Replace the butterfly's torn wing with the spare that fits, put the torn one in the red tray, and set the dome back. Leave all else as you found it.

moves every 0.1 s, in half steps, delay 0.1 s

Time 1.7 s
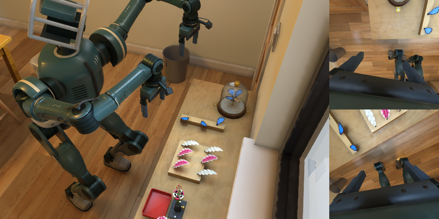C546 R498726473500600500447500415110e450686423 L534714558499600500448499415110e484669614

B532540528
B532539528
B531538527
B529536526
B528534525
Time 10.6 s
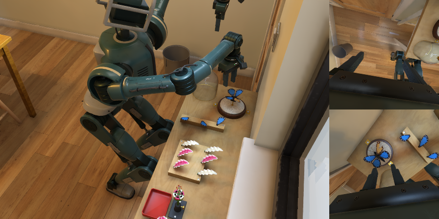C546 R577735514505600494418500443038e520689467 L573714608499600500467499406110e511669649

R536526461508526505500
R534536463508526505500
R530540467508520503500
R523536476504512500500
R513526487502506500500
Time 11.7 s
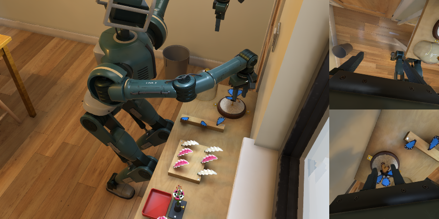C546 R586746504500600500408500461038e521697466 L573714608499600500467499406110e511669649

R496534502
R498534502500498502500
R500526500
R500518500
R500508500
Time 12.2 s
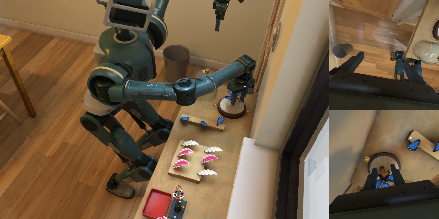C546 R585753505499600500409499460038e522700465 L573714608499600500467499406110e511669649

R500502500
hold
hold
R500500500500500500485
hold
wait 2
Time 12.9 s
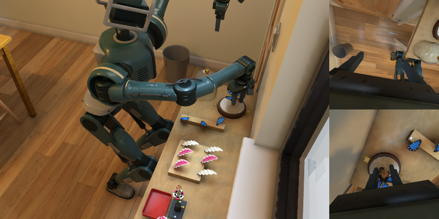C546 R586754505499600500409500460026e522701465 L573714608499600500467499406110e511669649

R500498500
R500492500
R500484500
R500476500
R500472500
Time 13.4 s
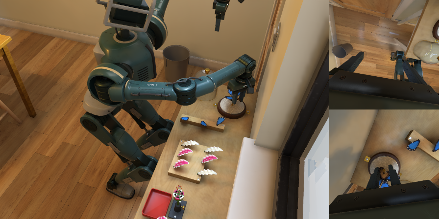C546 R586750504499600500409499460026e522699466 L573714608499600500467499406110e511669649

R500470500
R500470500
R500472500
R500482500
R500492500
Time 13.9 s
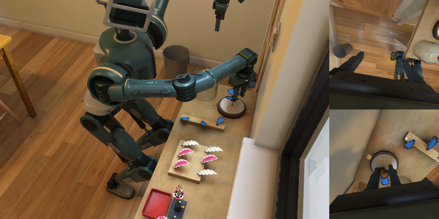C546 R586743504499600500409500459026e521696467 L573714608499600500467499406110e511669649

hold
hold
R482492478498500498500
R465486454496500498500
R449486432494500497500
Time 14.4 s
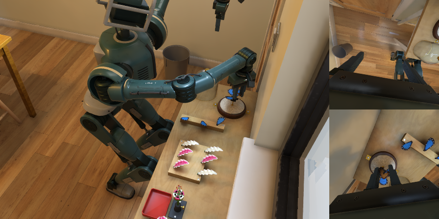C546 R582742500501600499409500460026e519694459 L573714608499600500467499406110e511669649

R442490424492500497500
R436494415490500495500
R435496411490500495500e443484406
R433500411490500497500
R433500411490500497500
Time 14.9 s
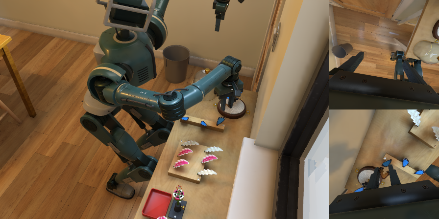C546 R565740478505599491409501459026e506690434 L573714608499600500467499406110e511669649

R435500411488500495500
R435500411488502495500
R435500413488502495500
R435500411486500495500
R435500413486500495500
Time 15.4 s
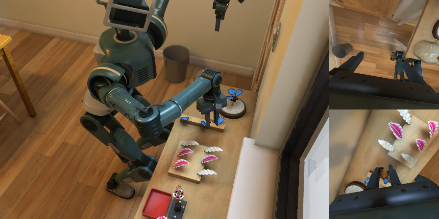C546 R547740454511597480409502460026e485691415 L573714608499600500467499406110e511669649

R435498413486500495500e410504453
R435498411486500495500e404510456
R435500413488500495500e401514464
R435500413488500495500
R435498413489500493500
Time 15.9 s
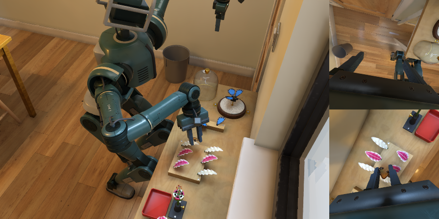C546 R529740431517594469409503459026e459695405 L573714608499600500467499406110e511669649

R435498413488500495500
R437498413486500495500
R437498413486502495500
R435500413488502495500
R434502415490500495500
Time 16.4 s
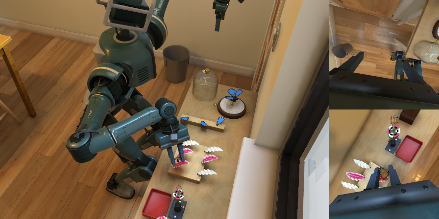C546 R511739408522589459409503459026e431705404 L573714608499600500467499406110e511669649

R434506415490500495500
R440512421492500497500
R447516430492500497500e430534531
R461518446e449528525
R472516463496500498500
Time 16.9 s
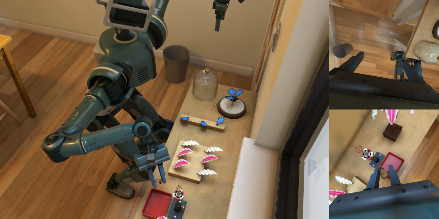C546 R496743389525585454409504458026e410715412 L573714608499600500467499406110e511669649

R486510480
hold
hold
R500500500
R500504500
R500526504
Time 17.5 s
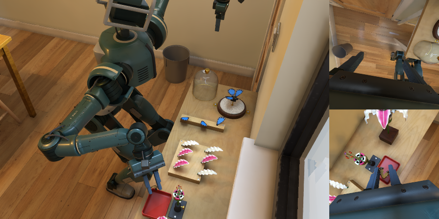C546 R494744386525585453409504458026e407716413 L573714608499600500467499406110e511669649

R497548506
R497560506
R499560506500502500500
R500554504
R500544502e498506502
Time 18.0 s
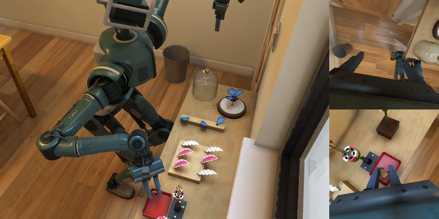C546 R494757387525585453409504459026e405715414 L573714608499600500467499406110e511668649

R498534500
R500524498
R500514500
hold
hold
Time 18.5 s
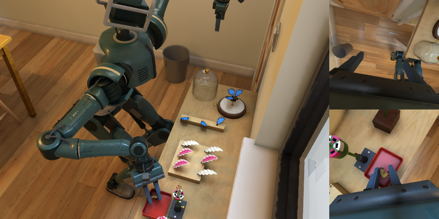C546 R493764387525584452409504459026e405716414 L573714608499600500467499406110e511669649

R500504500502500500513
hold
R500500500
hold
R503486506
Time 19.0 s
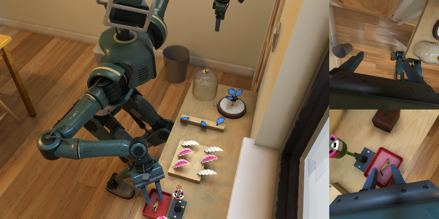C546 R493764387525585453409504459039e405716414 L573714608499600500467499406110e511669649

R510462517
R521442534502500502500
R533432554506500505500
R541438573510500505500
R548452585513500507500
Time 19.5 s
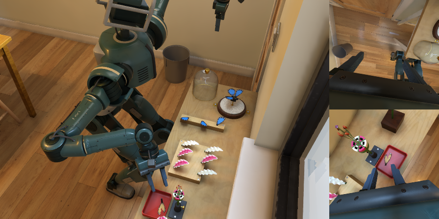C546 R500750399523587456409504459039e415712409 L573714608499600500467499406110e511669649

R553472594515500510500
R556490600517500510500
R556500602519500510500e606454483
R556502602519500510500
R558500602519500510500
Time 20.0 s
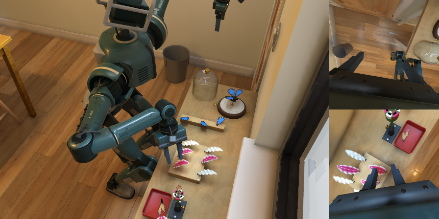C546 R515746425515594470408502460039e443700403 L573714608499600500467500406110e511669649

R558502604521500510500
R558502602521500508500
R556502602519500508500e600472526
R556502602519498510500
R556504602517498510500
